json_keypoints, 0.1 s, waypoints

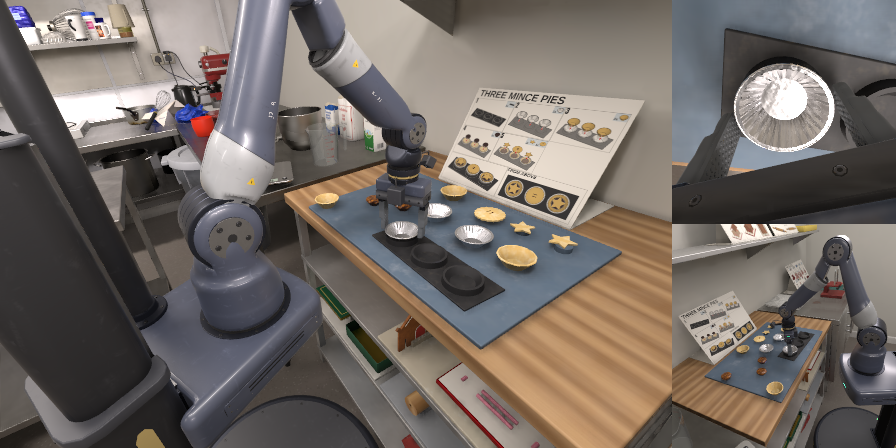R 414 -143 44, -1 0 -100, 1 -100 0, 81. Base. Camera -183 -424 437, 68 54 -49, 58 -81 -9
{"arm": {"points": [415.3, -143.2, 164.5, 414.2, -92.7, 44.6, 414.8, -193.3, 44.4]}, "base": [0.0, 0.0, 0.000]}

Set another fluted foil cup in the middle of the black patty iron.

{"arm": {"points": [415.6, -142.8, 183.2, 415.7, -92.4, 63.2, 415.7, -193.1, 63.2]}, "base": [0.2, -0.8, 0.000]}
